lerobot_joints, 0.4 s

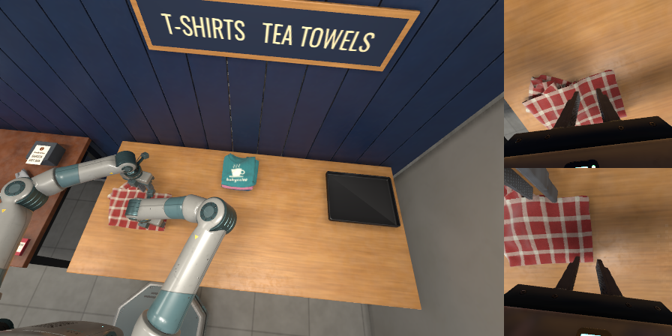R joints 102 25 -115 118 -93 64 -77, 515 -68 878, 6 6 -100, -18 -98 -6, 41. L joints 87 13 -93 76 -88 87 52, 666 20 889, -7 -1 -100, -17 -98 2, 40. Torso joints 681. Base. Camera 278 -496 1970, 47 2 -88, 10 -99 4
{"right_j1.pos": 102.4, "right_j2.pos": 24.8, "right_j3.pos": -115.2, "right_j4.pos": 118.0, "right_j5.pos": -93.0, "right_j6.pos": 64.2, "right_j7.pos": -77.4, "right_grip.pos": 32, "left_j1.pos": 87.4, "left_j2.pos": 13.1, "left_j3.pos": -92.9, "left_j4.pos": 75.6, "left_j5.pos": -88.3, "left_j6.pos": 87.4, "left_j7.pos": 52.3, "left_grip.pos": 32, "t1.pos": 680.8, "forward.pos": 0.0, "left.pos": 0.0, "turn_left.pos": 0.0}

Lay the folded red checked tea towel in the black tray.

{"right_j1.pos": 101.0, "right_j2.pos": 23.9, "right_j3.pos": -116.1, "right_j4.pos": 115.9, "right_j5.pos": -94.5, "right_j6.pos": 63.5, "right_j7.pos": -86.0, "right_grip.pos": 32, "left_j1.pos": 85.9, "left_j2.pos": 6.7, "left_j3.pos": -94.0, "left_j4.pos": 69.7, "left_j5.pos": -89.2, "left_j6.pos": 86.9, "left_j7.pos": 61.2, "left_grip.pos": 32, "t1.pos": 680.8, "forward.pos": 0.0, "left.pos": -0.1, "turn_left.pos": 0.0}
